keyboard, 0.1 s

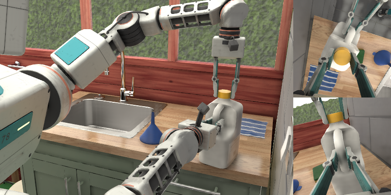R 228 388 931, 55 10 83, 83 0 -55, 20. L 261 297 981, 0 100 0, -95 0 31, 41. Camera 543, 0 31 95, 100 -1 0

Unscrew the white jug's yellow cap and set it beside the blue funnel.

R> x20 L> q12 x9
